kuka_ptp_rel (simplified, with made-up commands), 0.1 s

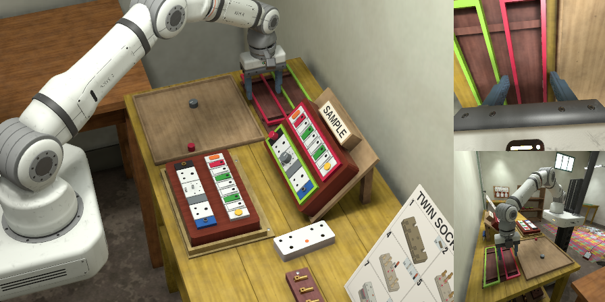R joints -33 66 58 0 56 122, 658 383 35, 0 0 -100, -100 0 0, 69. Torso joints 537. Base. Camera 177 -1162 1225, 18 74 -65, 96 -28 -6

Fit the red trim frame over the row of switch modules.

PTP_REL {A1 0.01, A2 0.19, A3 -0.16, A4 0.00, A5 0.02, A6 -0.01}
